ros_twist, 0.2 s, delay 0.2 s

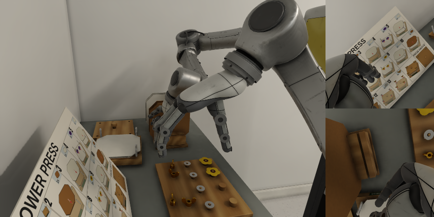R 600 -189 139, 70 -61 -37, -29 24 -93, 3, tips 16 37 134, 17 65 135, 6 47 80, -11 43 71. L 519 218 257, 0 0 -100, -100 0 0, 104, tips 9 10 133, 25 -112 135, 6 -113 135, -11 -113 131. Base. Camera 599 571 454, -5 -94 -33, -100 5 2

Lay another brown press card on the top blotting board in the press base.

right_twist: {linear: {x: -0.013, y: -0.013, z: 0.073}, angular: {x: 0.35, y: 0.46, z: -0.43}}
right_gripper: {position: 0.003}
right_thumb: {thumb_x: 0.000, thumb_y: 0.000, thumb_z: 0.000}
right_index: {index_x: 0.000, index_y: 0.000, index_z: 0.000}
right_middle: {middle_x: 0.000, middle_y: 0.000, middle_z: 0.000}
right_ring: {ring_x: 0.000, ring_y: 0.000, ring_z: 0.000}
left_twist: {linear: {x: 0.000, y: 0.000, z: 0.000}, angular: {x: 0.00, y: 0.00, z: 0.00}}
left_gripper: {position: 0.104}
left_thumb: {thumb_x: 0.000, thumb_y: 0.000, thumb_z: 0.000}
left_index: {index_x: 0.000, index_y: 0.000, index_z: 0.000}
left_middle: {middle_x: 0.000, middle_y: 0.000, middle_z: 0.000}
left_ring: {ring_x: 0.000, ring_y: 0.000, ring_z: 0.000}
cmd_vel: {linear: {x: 0.000, y: 0.000}, angular: {z: 0.00}}
